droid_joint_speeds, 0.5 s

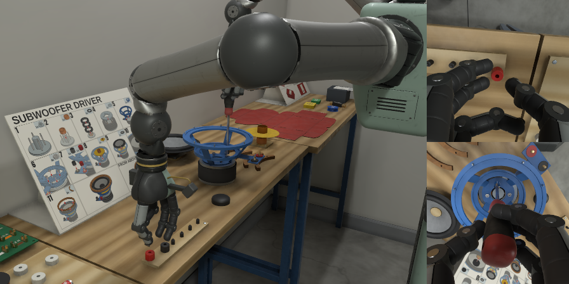R joints 132 13 -123 104 -54 33 40, 506 -28 1119, 3 7 -100, -78 62 2, 26, tips 0 -23 145, 23 2 141, 0 22 145, -23 4 144. L joints 110 75 -126 106 -73 0 29, 431 465 922, -1 0 -100, 1 100 0, 18, tips 0 18 145, 23 -15 147, 0 -17 146, -23 20 108. Torso joints 784. Base. Camera -15 1076 1380, 43 -84 -32, -88 -47 3

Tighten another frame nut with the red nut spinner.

[0.16, -0.21, -0.33, -0.12, 0.39, 0.33, -2.02, 0.91, 0.000, 0.000, 0.000, 0.000, 0.000, 0.000, 0.000, 0.000, 0.000, 0.000, 0.000, 0.000, 0.00, 0.00, 0.00, 0.00, 0.00, 0.00, 0.00, 0.86, 0.000, 0.000, 0.000, 0.000, 0.000, 0.000, 0.000, 0.000, 0.000, 0.000, 0.000, 0.000, -0.001, 0.000, 0.000, 0.000]
